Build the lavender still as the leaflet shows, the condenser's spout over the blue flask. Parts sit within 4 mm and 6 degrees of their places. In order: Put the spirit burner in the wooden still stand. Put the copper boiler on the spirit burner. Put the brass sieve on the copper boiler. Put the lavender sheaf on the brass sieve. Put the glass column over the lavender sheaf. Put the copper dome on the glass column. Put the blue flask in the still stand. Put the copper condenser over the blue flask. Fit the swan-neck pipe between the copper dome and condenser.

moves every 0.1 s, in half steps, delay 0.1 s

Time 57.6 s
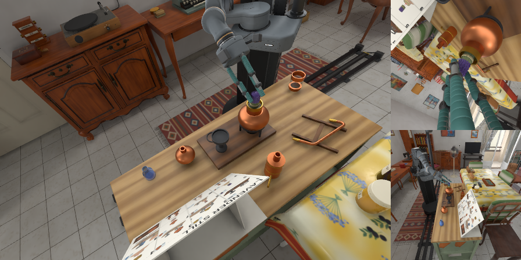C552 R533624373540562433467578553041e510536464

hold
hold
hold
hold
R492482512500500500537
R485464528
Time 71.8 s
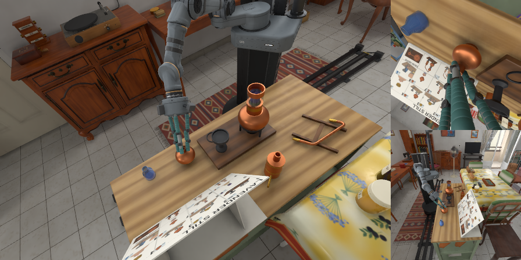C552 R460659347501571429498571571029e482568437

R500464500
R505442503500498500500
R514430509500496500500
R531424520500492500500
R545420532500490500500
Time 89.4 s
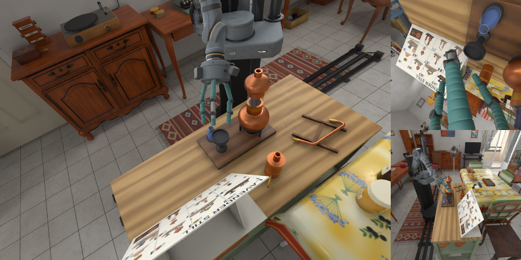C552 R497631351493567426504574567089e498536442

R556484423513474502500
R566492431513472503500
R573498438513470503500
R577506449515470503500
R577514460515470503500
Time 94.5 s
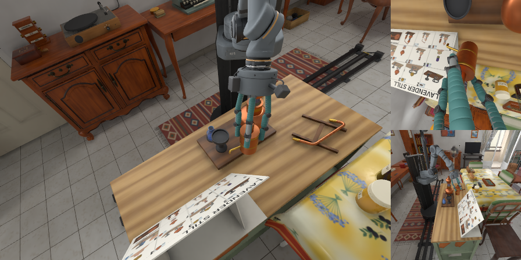C552 R517624332482587454533550580067e535528416

R475492517500538502500e522502500
R477496519500540502500
R480498520500538500500
R480500522500538500500
R478500523500538502500
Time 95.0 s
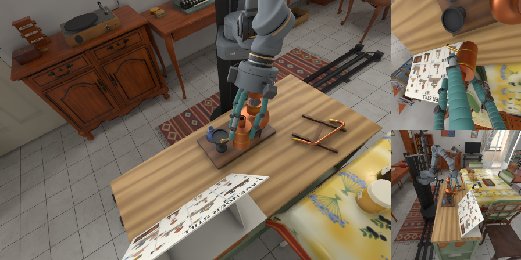C552 R511623337468587462557550566067e539529415

R478500523500538502500
R478498523500536500500
R476496523502536500500
R474494524502536500500
R473494526500538500500
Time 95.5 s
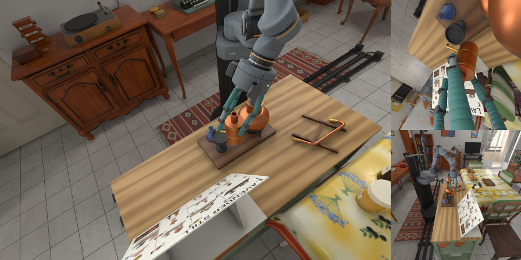C552 R505623343456587476576550541067e542530412

R473492528500538500500
R471492528500536500500
R471492526500536500500
R473496526500536500500
R476506523500530502500
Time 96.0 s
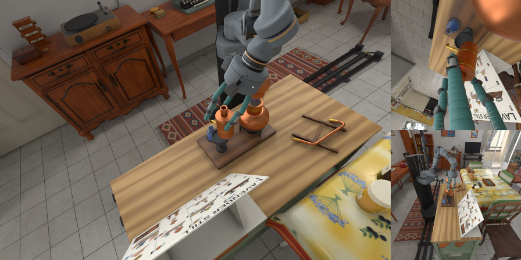C552 R496621351451587495587549509067e540532408

R483524516500520502500
R491528508500512500500
R501514504
hold
hold
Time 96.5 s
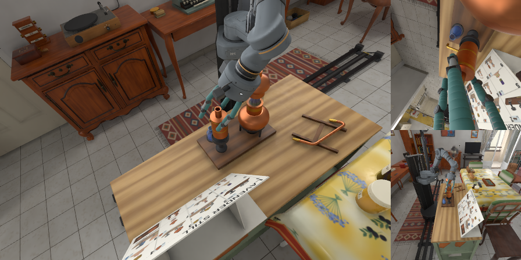C552 R493625354450587502587550497067e541536405

hold
hold
R498512500500502500500
R496526503500504498500
R498526502
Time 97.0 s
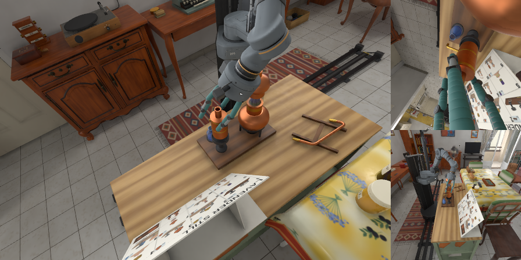C552 R493626354450587502587550496067e542536404

R500520500
R500516500
R500514502
R500508500
hold
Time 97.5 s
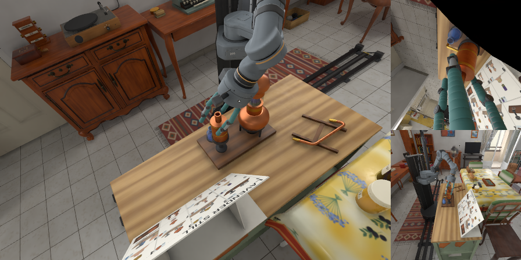C552 R493632355451587502587549495067e544541403

hold
R500506500500502500514
hold
R500504500500500500500
hold
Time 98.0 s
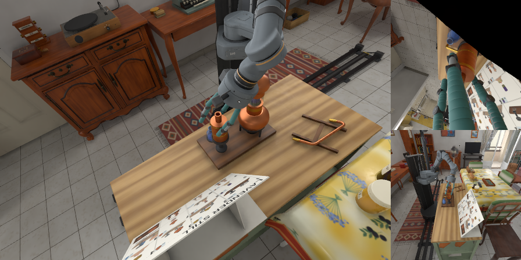C552 R493633354451587503587549495080e544541403

hold
R500500500
hold
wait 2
R510478498
R520454498
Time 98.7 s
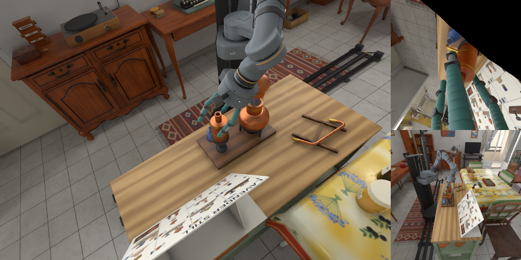C552 R493631354451587502587549495082e545540403

R530438498500498500500
R536436495502494498500
R542454485505482495500
R544476477507472494500
R545492470509468494500
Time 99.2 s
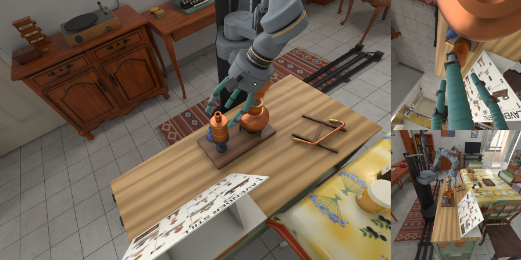C552 R502618352453588499588547504081e548536408

R545500470509466492500
R543504473506464491500
R544504475507464493500
R548506476507464493500
R554510477509466492500
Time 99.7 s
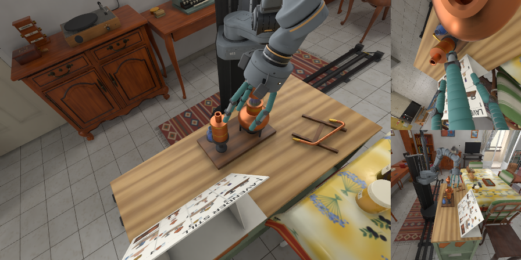C552 R515618344460591492584540537081e551536407

R558514482509466492500
R559520488506464491500
R564524491506464491500
R570528494506466491500
R573532495507466493500
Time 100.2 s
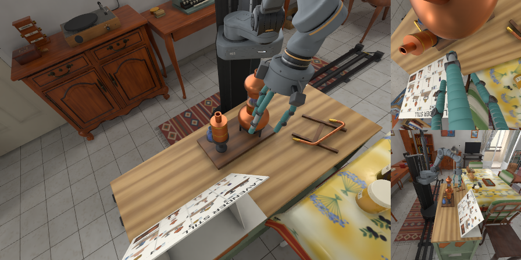C552 R533624340472595487567529568081e555537406

R573532497507464493500
R573530499508464490500
R572532502508466490500
R568534502506466491500
R569534506507464493500
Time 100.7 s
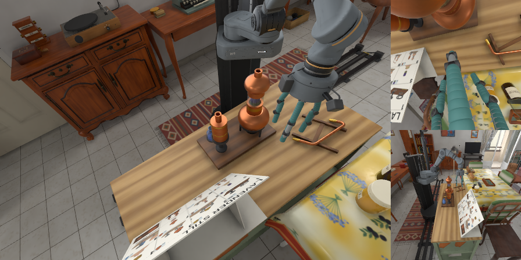C552 R553633340484598487542519589082e560539404

R568534513507464493500
R568534515508466490500
R567536519508466490500
R566538521506466491500
R566538525506464491500
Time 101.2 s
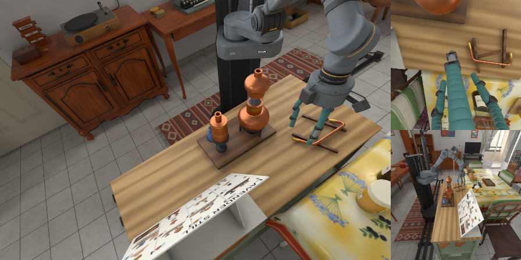C552 R570642343494599490514511598082e565541402

R565538530509464492500
R564540532509466492500
R564542536508466490500
R563540536506466491500
R563540536507466493500
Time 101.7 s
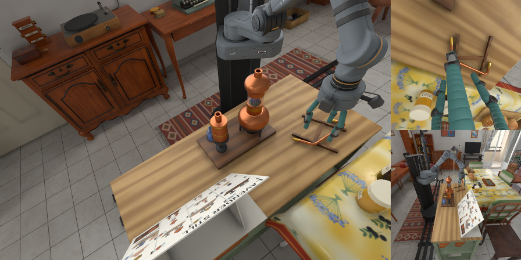C552 R588653352504600498481503598081e571545399

R560538535509466492500
R558536533507468493500
R546530527505474493500
R535522521505480493500
R518512511503490495500
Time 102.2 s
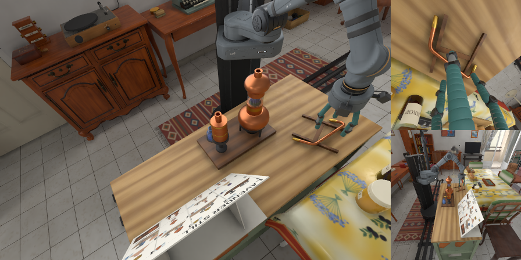C552 R603663360509599506453499589082e579550397

hold
hold
R500506498500500500460
R499512496500500500460
R501514496498500500460
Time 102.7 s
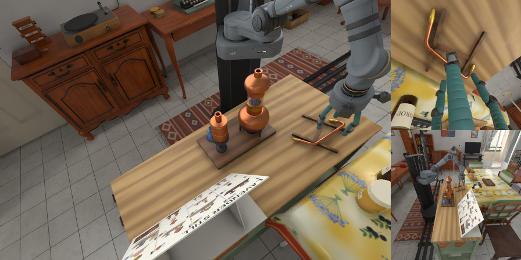C552 R605665361510599507451499587080e580552396

R502512498498500500460
R502512500500500500466
R502514498
R501520496498500500500
R502526498
